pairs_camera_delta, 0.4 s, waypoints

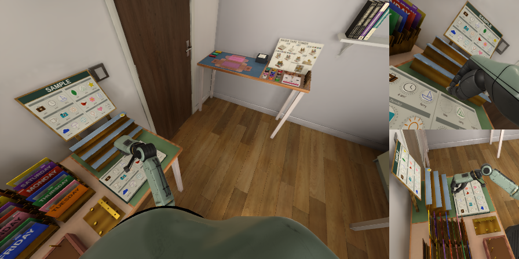R -409 125 779, -41 42 81, -73 -68 -2, 0, tips 20 46 148, 22 63 150, 8 54 76, -13 52 68. Base. Camera 722, 0 -67 -75

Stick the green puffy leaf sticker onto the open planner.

position x=+13 y=+10 z=+4 rotation rx=-3.4 ry=+4.4 rz=-3.9 grip=+1 thumb thumb_x=+0 thumb_y=+0 thumb_z=-1 index index_x=+0 index_y=+1 index_z=+0 middle middle_x=+0 middle_y=+0 middle_z=+0 ring ring_x=+0 ring_y=+0 ring_z=+0
